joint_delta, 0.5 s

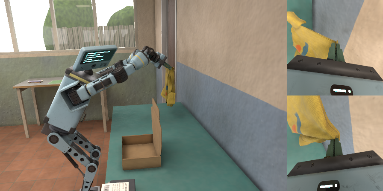R joints 142 2 -79 40 65 -69 -49, 777 -61 431, 81 6 -59, 59 -4 81, 2. L joints 138 11 -72 49 -123 75 -54, 778 137 431, 81 0 -59, 59 0 81, 3. Torso joints 365. Base. Camera 400 -1762 693, 9 96 -27, 99 -10 -3

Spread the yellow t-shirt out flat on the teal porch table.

R476593460739521409632498 L448589496711529599599497 B500500500
